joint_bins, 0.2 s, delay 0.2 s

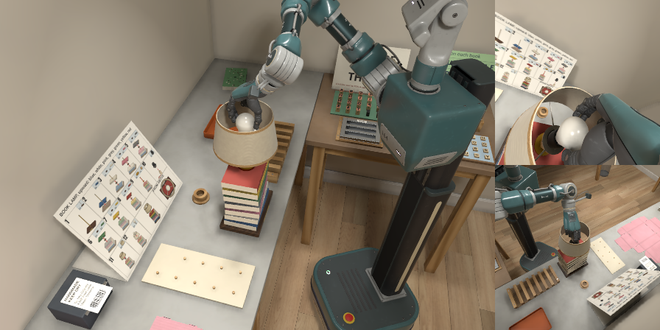R joints 139 32 -120 112 94 -92 116, 495 -121 391, -1 1 -100, 67 -74 -1, 53, tips 16 12 125, 24 80 125, 7 79 126, -10 40 66, -21 39 60. Torso joints 713. Base. Camera 690 729 1054, -16 -70 -69, -97 24 -1

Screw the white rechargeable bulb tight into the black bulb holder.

128 128 128 127 129 127 129 90 128 139 126 128 123 128 127 123 127 128 128 126 129 128 126 128 128 128 128
